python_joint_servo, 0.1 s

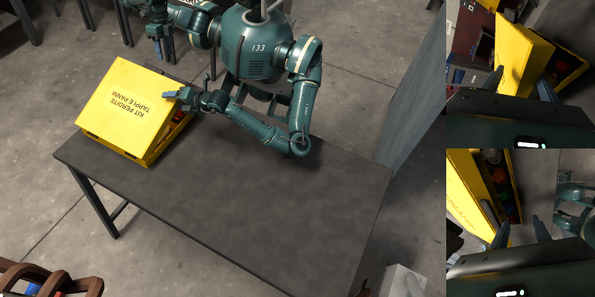R joints 137 82 -89 139 -53 100 -29, 253 -258 207, 20 18 -96, -98 -3 -21, 46. L joints 64 20 -57 110 85 -56 -81, 399 -124 156, 1 -90 -44, -36 40 -84, 68. Torso joints 250. Base. Camera 1063 474 1046, -52 -30 -80, -51 86 0
right.servo_j([2.400, 1.439, -1.552, 2.423, -0.929, 1.751, -0.500])
right.gripper.move(0.046)
left.servo_j([1.123, 0.349, -0.992, 1.915, 1.478, -0.973, -1.409])
left.gripper.move(0.068)
torso.move(0.250)
base.move(0.000, 0.000, 0.000)

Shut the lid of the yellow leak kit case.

left.servo_j([1.127, 0.354, -1.069, 1.973, 1.361, -0.987, -1.434])
